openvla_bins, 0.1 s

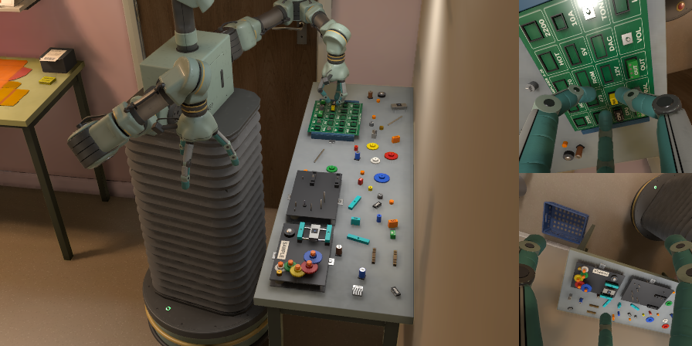R -141 -20 1473, 4 81 59, 38 -56 74, 142, tips 0 -82 147, 71 41 147, -71 41 147. L 268 -265 2178, 4 81 59, -100 6 -2, 27, tips 0 22 146, 19 -10 147, -19 -11 146. Base. Camera 1164, -4 -81 -59

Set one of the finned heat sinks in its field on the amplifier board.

128 128 128 128 128 128 255 128 128 128 128 128 128 128 128 128 141 135 118 128 125 126 51 128 128 128 128 128 128 128 128 128 128 128 128
